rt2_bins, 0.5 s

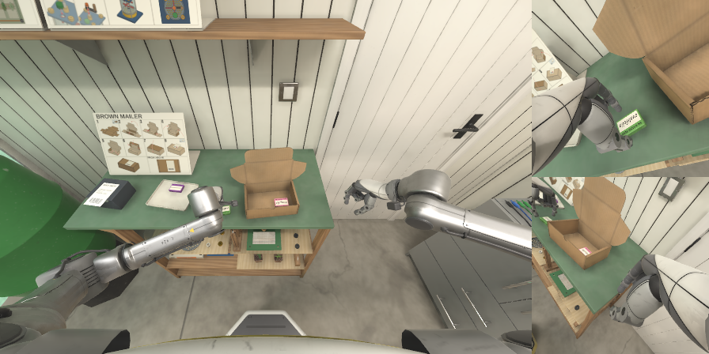R 488 -306 144, -8 16 -98, 91 42 0, 18, tips 15 27 134, 17 75 135, 7 47 80, -11 44 71. L 547 185 45, -1 0 -100, -98 -18 1, 33, tips 13 -17 134, 17 -85 135, 7 -47 80, -11 -43 71. Base. Head 0 48. Camera 133 -1 695, 67 0 -74, 0 -100 0

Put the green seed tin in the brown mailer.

0 128 128 128 128 128 128 212 128 128 128 128 128 128 128 128 128 128 128 128 128 128 108 128 128 128 174 128 128 128 128 128 128 128 128 128 128 128 128 128 128 128 128 128
